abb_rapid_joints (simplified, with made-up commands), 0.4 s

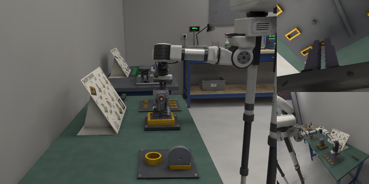R joints -3 96 100 102 87 79 10, 586 -373 886, 1 -1 -100, 95 -32 1, 9. Torso joints 668. Base. Camera 666 1247 1290, 5 -97 -23, -100 -4 -4
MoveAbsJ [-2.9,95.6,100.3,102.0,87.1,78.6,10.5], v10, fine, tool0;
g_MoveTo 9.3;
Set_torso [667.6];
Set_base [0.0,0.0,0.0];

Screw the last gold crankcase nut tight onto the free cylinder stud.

MoveAbsJ [-14.9,100.5,97.7,112.9,83.3,78.9,-28.1], v200, fine, tool0;
g_MoveTo 7.2;
Set_base [0.0,-0.1,0.0];
